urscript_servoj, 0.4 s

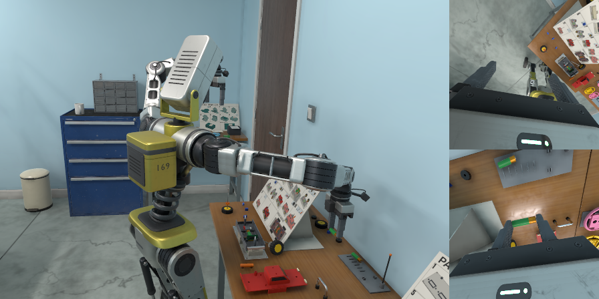R joints 95 70 -111 92 -89 73 -131, 436 -412 151, 0 0 -100, -46 -89 0, 49. L joints -23 141 40 78 134 -103 21, 420 312 519, 0 0 -100, 0 -100 0, 110. Torso joints 463. Base. Camera -521 -960 721, 60 75 -27, 79 -62 4
servoj([1.6612, 1.2138, -1.9425, 1.5976, -1.5455, 1.2816, -2.2899]) # right
rq_move(141) # right
servoj([-0.3989, 2.4562, 0.6951, 1.3661, 2.3468, -1.7918, 0.3749]) # left
rq_move(0) # left
set_torso([0.463])
set_base([0.000, 0.000, 0.0000])

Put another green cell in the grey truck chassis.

servoj([1.7413, 1.2974, -1.9962, 1.9996, -1.6376, 1.3138, -1.9518]) # right
rq_move(165) # right
servoj([-0.4003, 2.4572, 0.6984, 1.3608, 2.3459, -1.7956, 0.3737]) # left
set_torso([0.462])
